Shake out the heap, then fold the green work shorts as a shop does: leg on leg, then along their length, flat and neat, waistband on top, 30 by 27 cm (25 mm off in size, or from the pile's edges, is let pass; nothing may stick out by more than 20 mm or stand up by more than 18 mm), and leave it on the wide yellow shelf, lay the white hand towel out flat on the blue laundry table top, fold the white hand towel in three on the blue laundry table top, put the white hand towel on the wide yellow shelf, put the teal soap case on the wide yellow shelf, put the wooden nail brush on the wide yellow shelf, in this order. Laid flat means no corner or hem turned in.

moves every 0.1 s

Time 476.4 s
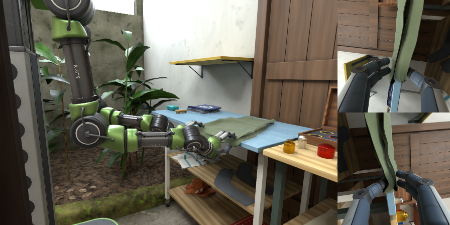C510 R569567457580490559492400494008t500487646i512512647m488513647e440541405 L543567502591489541510599504020t500523645i512484646m488487647e408539499

Rt500505500i500495500m500494500 Lt500501500i500504500m500505500
Rt500505500i500494500m500494500 Li500504500m500505500
Rt500506500i500494500m500494500 Li500504500m500505500
Rt500505499i500493499m500493499 Li500504500m500505500
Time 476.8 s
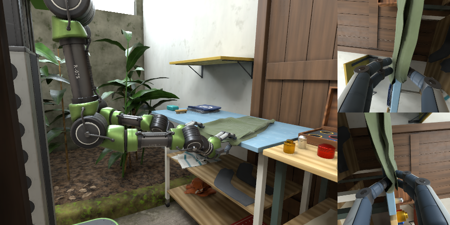C510 R569567457580490559492400494003t500490647i512509648m488510648e440541405 L543567502591490541509599504016t500523645i512488646m488493647e408539499

Rt500502499i500492499m500491499 Li500504500m500505500
Rt500505498i500495498m500495498 Li500504500m500506499
Rt500515494i500489495m500488495 Li500504500
Rt500525487i500482490m500482490 Li500504500
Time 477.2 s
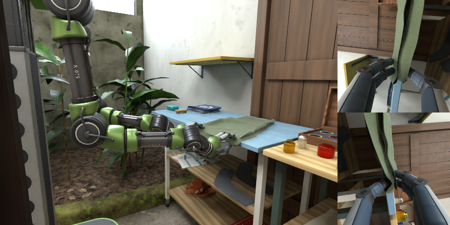C510 R569567457581490558492400494002t500489647i512508648m488508649e439541405 L543567502591490541509599505012t500524645i512493646m488497647e408539499

Rt500530482i500477487m500476487 Li500505500m500503500
Ri500477488 Li500505500
Rt500529483 Li500505500
Lt500494498i500504498m500505497
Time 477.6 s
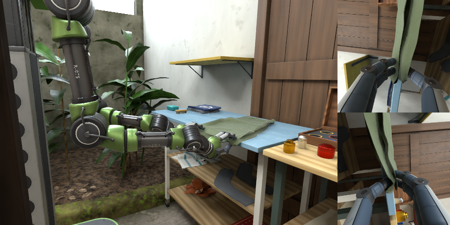C510 R569567457580490558492401494000t500491646i512507648m488509648e440541405 L543567502591490541509599505009t500524645i512497647m488498647e408539499

Lt500484495i500510494m500513493
L499500500t500476490i500516490m500519489
L498500500t500478490i500516491m500520489
hold
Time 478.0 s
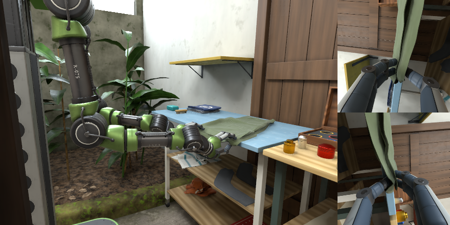C510 R569567457580490558492401494000t500491646i512507648m488509648e440541405 L543566502591489541510599505001t500517643i512500645m488500646e408539499

L498501500
hold
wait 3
R494498498499500501500 L494499498499500502500
R489495494499500502500 L489497494498500503500
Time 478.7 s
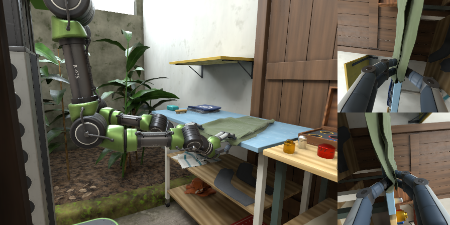C510 R568567457581491559492400495000t500491646i512507648m488508648e439541405 L542566502591491541509600504000t500517643i512500645m488500646e408539499

R482491490497500504500 L481493490497500505500t500480491
R478486488496500506500 L477489487497500507500
R476481487495500507500 L475483487497500508500
R476478487495500507500 L476479487496500508500
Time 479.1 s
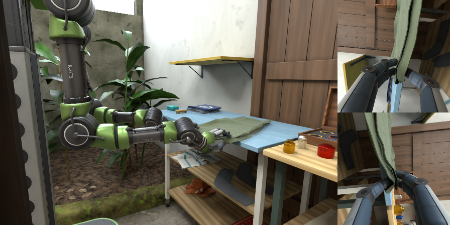C510 R561562453581500559500400500000t500491646i512507648m488508648e432541403 L534563498591500541500600500000t500517643i512500645m488501646e402540500

R477476487495500507500 L477476488496500508500
R478475488495500507500 L478475488496500508500
R479474489495500507500 L479474489497500508500
R480474489495500507500 L480473489497500508500
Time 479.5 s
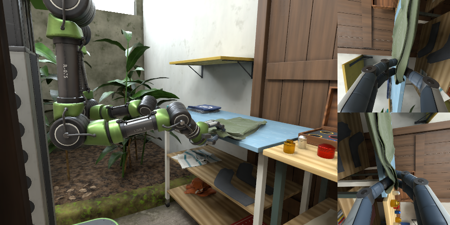C510 R553554449580511559509401506000t500491646i512507648m488508648e426541402 L527554493591511540490599496000t500517643i512500645m488501646e397541500

R481473490495500506500 L481472490497500508500
R482472490495500506500 L481472490496500507500
R482471491495500506500 L482472491496500507500
R483471491495500507500 L483471492497500507500
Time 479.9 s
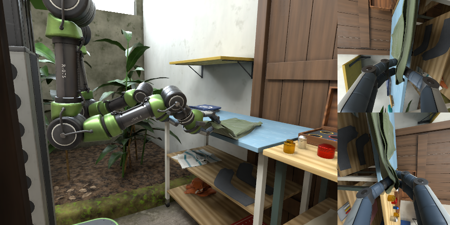C510 R548546446579519558516402511000t500491646i512507647m488508648e424541402 L521546490590520540482598492000t500517643i512500645m488501646e397541500

R483470492495500507500 L484470492497500507500
R485471492496500506500 L485470492497500507500
R487475493496500505500 L487474493497500506500
R490480495 L490480495498500504500
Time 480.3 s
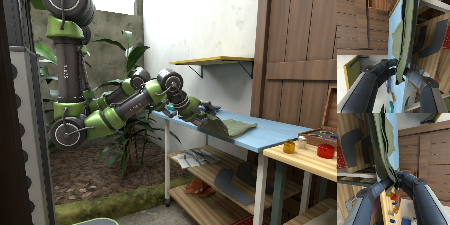C510 R542536442577529556524404517000t500491646i512507647m488508648e427541402 L516536487587530538473595488000t500517643i512500645m488501646e400540498

R494487498498500502500m500477488 L494488498
hold
hold
hold
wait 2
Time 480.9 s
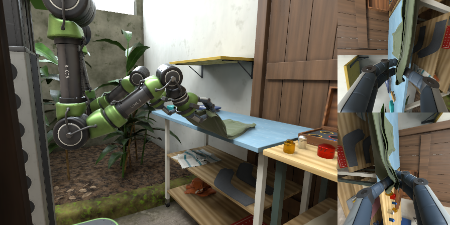C510 R541533442577531556525405518000t500491646i512507647m488508648e428541403 L515534487587531538472595487000t500517643i512500645m488501646e401540498

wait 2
L498499500
R499493500e501494500 L498494500e501494499
R499485500e501486500 L499485500e502485499
R499475500e502478500 L499475500e503478499
R498470500e503475500 L499470500e503474499
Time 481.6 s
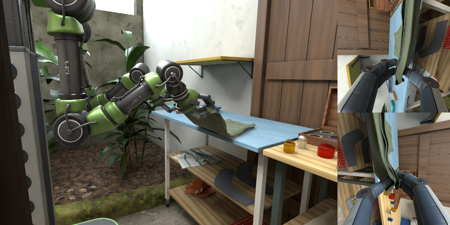C510 R541529442577531556525405518000t500491646i512507647m488508648e429538403 L515529487587531538472595487000t500517643i512500645m488501646e402536498

R498469500e503475501 L498469500e503474499
R499472500e501475500 L498473500e502475499
R499480500e498475500 L499481500e499476501
hold
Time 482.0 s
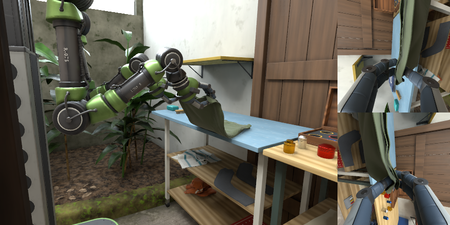C510 R541520442577531556525405518000t500491646i512507647m488508648e429529403 L515520487587531538472595487000t500517643i512500645m488501646e402527498

hold
L498499500500500500500
hold
hold
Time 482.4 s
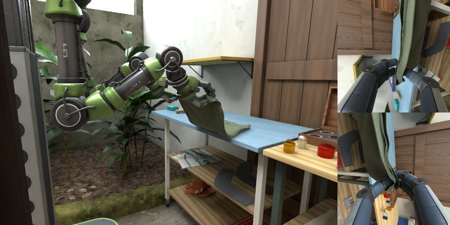C510 R541519442577531556525405518000t500491646i512507647m488508648e428527403 L515519487587531538472595487000t500517643i512500645m488501646e402526498

hold
hold
hold
R499499500
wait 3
B503500500
B513500500
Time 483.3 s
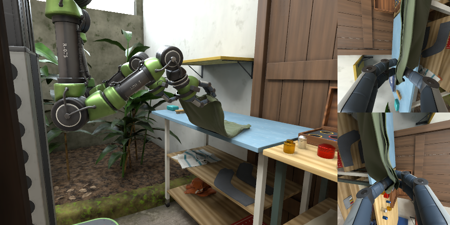C510 R542519442577531556525405518000t500491646i512507647m488508648e429527403 L515519487587531538472595487000t500517643i512500645m488501646e402526498

B527501500
B537502500
B539502500
B531501500
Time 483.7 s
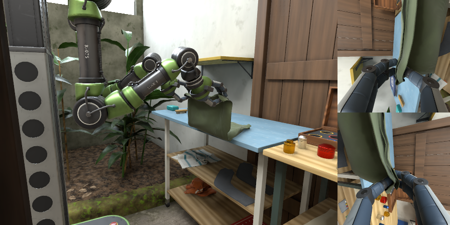C510 R556520450577531556525405518000t500491646i512507647m488508648e441527409 L530520494587531538471595487000t500517643i512500645m488501646e414526504

B517501500
hold
hold
hold
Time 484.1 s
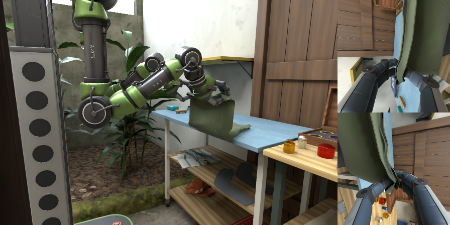C510 R556518450577531556525405518000t500491646i512507647m488508648e444527411 L530518494587531538472595488000t500517643i512500645m488501646e417526506

hold
hold
hold
hold
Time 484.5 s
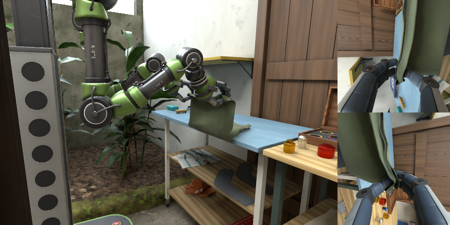C510 R558519450577531556525405518000t500491646i512507647m488508648e445527411 L532520495587531538471595487000t500517643i512500645m488501646e418526506

L497498500500500500500
hold
hold
hold
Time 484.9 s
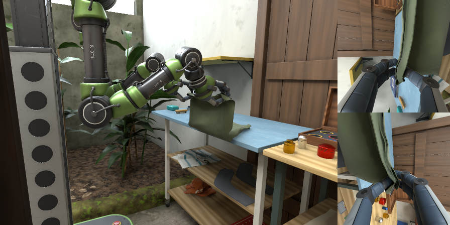C510 R557519450577531556525405518000t500491646i512507647m488508648e444527411 L531519495587531538471595487000t500517643i512500645m488501646e418526506

hold
hold
hold
hold
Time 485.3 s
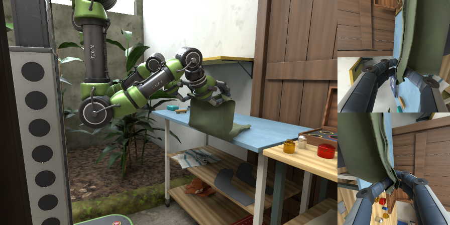C510 R558519450577531556525405518000t500491646i512507647m488508648e444527411 L531519495587531538471595487000t500517643i512500645m488501646e418526506

R503499503499500501500 L503499503499500501500
R509499507498499502500 L508499507499500503500
R517500513497499504500 L516500513498499505500
R522501517496499505500 L521501516497498506500
